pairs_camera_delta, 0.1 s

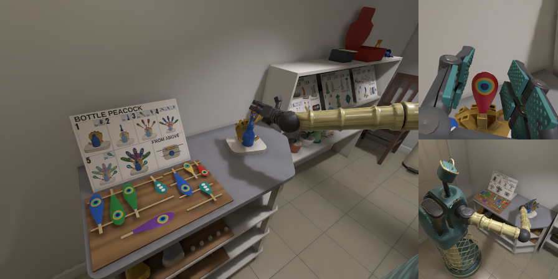R 244 -160 965, -33 -39 86, 82 33 46, 45. Base. Camera 1376, 4 -84 -54

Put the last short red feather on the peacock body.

position x=+2 y=-1 z=-12 rotation rx=+0.3 ry=+0.3 rz=-0.5
